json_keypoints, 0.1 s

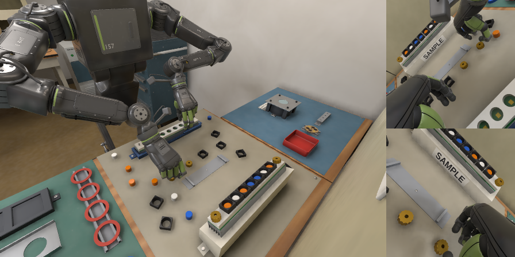R 531 -87 30, 0 0 -100, 98 20 0, 19, tips 17 24 106, 17 71 107, 6 44 74, -10 40 66, -21 39 60. L 382 84 81, 1 1 -100, -98 21 -1, 50, tips 15 -14 124, 24 -79 125, 6 -79 125, -10 -41 63, -22 -39 57. Base. Camera 870 -289 520, -60 52 -61, 65 76 1
{"right": {"points": [530.7, -87.0, 150.2, 511.8, -90.7, 30.2, 549.7, -83.1, 30.2], "thumb": [16.6, 23.7, 106.2], "index": [16.9, 71.0, 107.5], "middle": [6.0, 43.7, 74.0], "ring": [-9.6, 40.5, 66.0], "little": [-21.0, 38.9, 59.7]}, "left": {"points": [381.2, 82.6, 200.5, 348.1, 91.7, 80.3, 416.9, 77.0, 80.8], "thumb": [15.3, -14.0, 124.4], "index": [23.9, -79.3, 125.3], "middle": [6.5, -79.5, 125.3], "ring": [-10.0, -40.6, 62.6], "little": [-21.6, -39.4, 56.7]}, "base": [0.0, 0.0, 0.000]}

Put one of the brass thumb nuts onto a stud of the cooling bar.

{"right": {"points": [530.5, -87.5, 150.1, 511.5, -91.3, 30.1, 549.8, -83.6, 30.1], "thumb": [17.0, 23.9, 106.1], "index": [16.8, 71.5, 107.7], "ring": [-9.6, 40.2, 65.4], "little": [-20.8, 38.8, 59.9]}, "left": {"points": [401.2, 113.8, 211.5, 368.1, 125.1, 91.4, 434.7, 101.5, 91.6], "thumb": [15.4, -13.3, 124.4], "index": [23.9, -79.5, 125.3], "ring": [-10.0, -40.6, 64.6], "little": [-21.8, -39.7, 57.9]}, "base": [0.1, 0.1, 0.000]}
